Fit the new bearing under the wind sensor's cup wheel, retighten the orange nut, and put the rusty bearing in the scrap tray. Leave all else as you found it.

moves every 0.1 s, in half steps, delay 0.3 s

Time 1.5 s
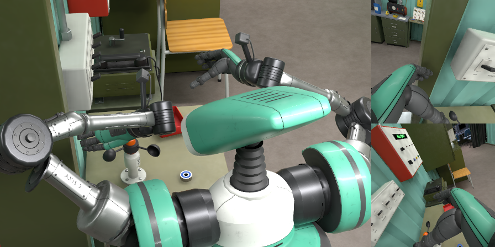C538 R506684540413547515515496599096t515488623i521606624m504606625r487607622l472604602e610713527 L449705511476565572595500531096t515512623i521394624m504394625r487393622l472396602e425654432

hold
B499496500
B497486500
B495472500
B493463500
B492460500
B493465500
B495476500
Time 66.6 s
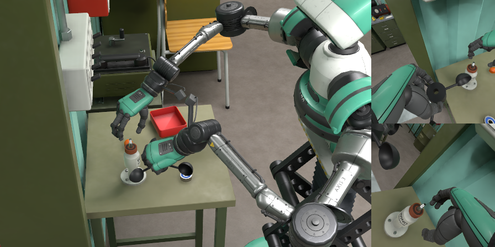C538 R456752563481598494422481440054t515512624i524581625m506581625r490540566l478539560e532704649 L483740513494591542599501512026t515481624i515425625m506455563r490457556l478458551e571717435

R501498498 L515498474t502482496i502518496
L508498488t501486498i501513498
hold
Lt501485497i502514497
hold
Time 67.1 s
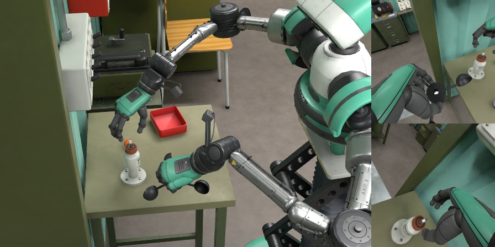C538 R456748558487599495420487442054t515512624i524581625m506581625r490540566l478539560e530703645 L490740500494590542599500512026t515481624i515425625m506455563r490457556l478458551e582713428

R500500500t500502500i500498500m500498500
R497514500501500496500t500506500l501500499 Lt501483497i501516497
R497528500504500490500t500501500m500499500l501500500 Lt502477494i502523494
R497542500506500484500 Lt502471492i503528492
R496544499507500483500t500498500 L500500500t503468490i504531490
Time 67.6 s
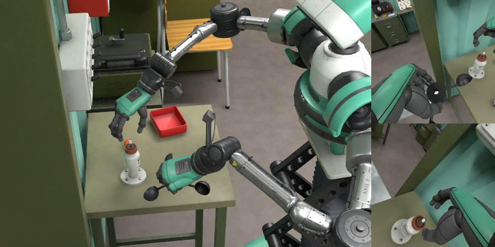C538 R456748558487599495420487442053t515513624i524581625m506581625r490540566l478539560e530703645 L490740500495590542599500512026t515481624i516425625m506455563r490457556l478458551e582713428

R498540499506500487500 Lt503466489i505534489
R500530500504500493500t500502500i500498500m500498500 Lt503473492i504528492m500500499r500499499
R502524501t500508500i500493500m500492500 Lt502482496i502519496m500499499r500499498l500499499
R500520500t500512500i500489500m500488500 Lt502486497i499516497r500499499l500499500
R500514500t500511500i500489500m500489500 Li501515497
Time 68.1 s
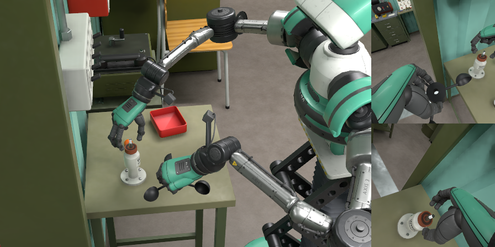C538 R456758558499600500419499441051t515514624i524579625m506580625r490540566l479539560e527705640 L490740500495591542599500512025t515480624i517425625m506455563r490457556l478458551e582713428

Rt500503499i500499500m500499499 Li501515497m500500501
Rt502514496i499496499m500496498r500501498l500500498 Lt501486497
Rt503530490i498489497m499489495r500500497l500500497 Lt501483497i501517497m500501501r500501500
Rt504538485i498483495m499484493r500500497 Lt502478495i502523495
Ri498483495r500500497l501500497 Lt502473493i503527493
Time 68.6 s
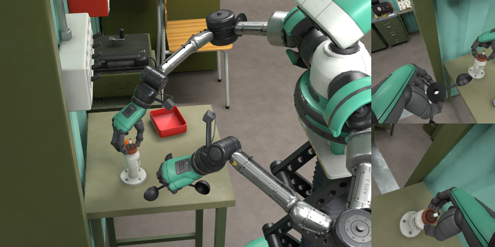C538 R456761558500600500419500441032t515522624i524570625m506569625r490540566l479539560e527707640 L490740500494591542599500512026t515480624i515425625m506454562r490456555l478457550e582713428

Rt504538484i498479494m500482493r500500497 Lt503474493i504526493
Rr500500497l501501498 Lt502483497i503517497m500500499r500499499
Ri498480494r500500497l500500498 Lt501485497i502515497r500499500
R498496499l500500498 Li502514497
R500486500t505537484i497482494m499483493r500501497l500500498 Lt501485497
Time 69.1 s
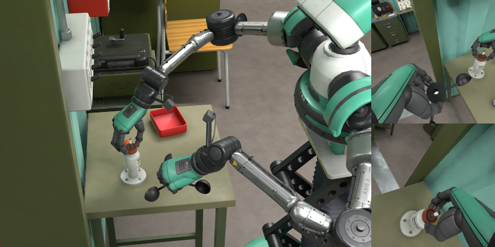C538 R456762558500600501419500441028t515526624i523569625m506568624r490540561l479539556e527707640 L490740500494591542599500512025t515480624i514425625m506455563r490457556l478457550e582713428

R500476500t505535486i497483495m499484494l500501498 Lt501486497i502514497
R500466500t504532488i498484495m499485494 Lt501483497i501517497m500500501r500501500
R500458500t504531489i498485495m499486494r499501499l500501499 Lt502477494i502523494l501501501
R500454500t503529490i498486496m499487495l500501499 Lt502471492i503528492
R500444500t503527491m499488495r500501499 Lt502468490i504531490
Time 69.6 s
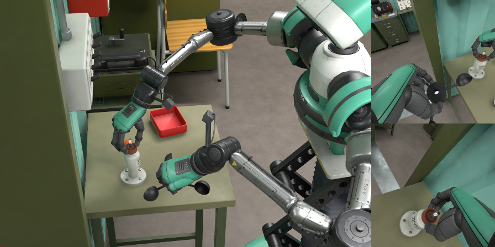C538 R456760558500600501419501441028t515525624i524569625m507568625r490541557l479540552e527706640 L490740500495591542599500512026t515481624i516425625m506455562r490456556l478457550e582713428

R502440501500498500500t503526492i498487497m499489496r500502499l500501499 Lt503466489i505534489
R505454510 Lt502473492i504527492m500500499r500499499l500500499
R510474522500496497500t503530489i498485495m500487494 Lt502481496i502519496m500499498l500499499
R515496540498490499500t503531489i499484495m500486495 Lt502486497i500515497m500499499
R525514559500484500500t503532488i499483494m500486494e535500552 Li501514497
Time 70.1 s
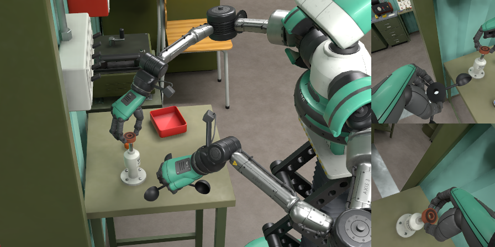C538 R456748559499600500420500441029t515525624i523569625m506568625r490543556l478542551e527702641 L490740500494591542599500512024t515480624i517425625m506455563r490457556l478458551e582713428

R533526577500478500500t503535486i498482494m499484493e547502562 Lt502487498i501514498m500501501
R538532590500472497500e555506564 Lt501486498
R539536595500468497500e559504563 Lt502481496i502519496r499500500l500501501
R539536595500464500500e559500557
R539536595500462500500e554498548 Lt501484497i501515497
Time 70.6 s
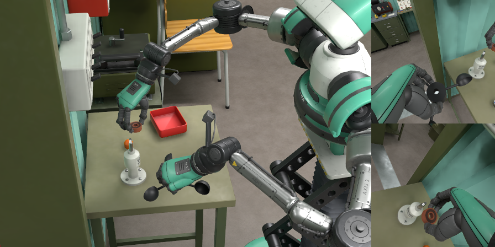C538 R461749570499600500426500433028t515525624i524569625m506568625r490543556l478542550e534702650 L490740500495590542599500512026t515480624i515425625m506454562r490456555l478458550e582713428

R537532594498462499500 Lt501485497
R537534594500462497500t504534487m500485494
R539536595500462500500
R539536595500464500500
R537536594500466500500t503532488i498483495 Lt501486497i503514497
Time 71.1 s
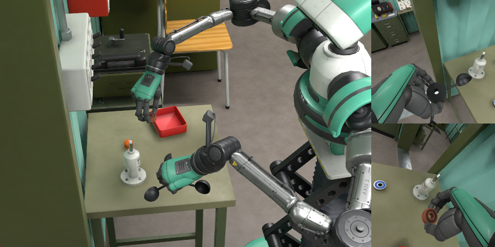C538 R470758593499600500449500414028t515525624i524569625m505567624r490543556l478542550e548702664 L490740500494590542599500512025t515481624i514425625m506455562r489456555l478458551e582713428

R532538582501472498500
R525542565501478498500i498484495m500486494
R518542543500484500500 Lt501480496i502518496
R511538523500490500500t503531488 Lt502472493i502526493
R505526510500494500500 Lt503467490i503531490
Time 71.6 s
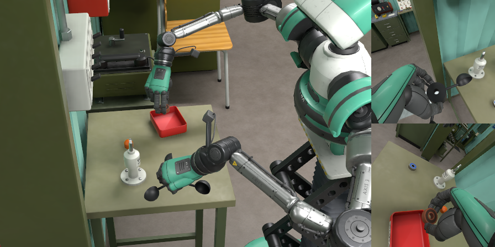C538 R480768618500600500478500402028t515525624i524569625m506567624r490543556l478542550e559702670 L490740500494591542599500512026t515481624i516425625m506455562r489456555l478458551e582713428

Lt503465488i504534488
R500502500 Lt503471492i505527493
Lt502480495i504519496m500499499r500500499l500499499
Lt501486497i503514498
R500500500 Lt500488498i501512498l501500500
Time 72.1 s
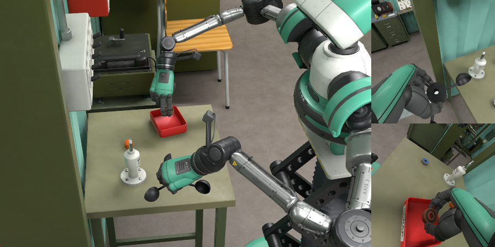C538 R482775623500600500485500401028t515525624i524569625m506568624r490543556l478542550e559703670 L490740500495591542599500512024t515480624i514426625m506455562r489456555l478458551e582713428

R500512500 Lm500500501
R503530500 Li501513498r500500501
R503544500 Lt501486497i501514497
R501550498
R500544500 Lt502485497i502515497
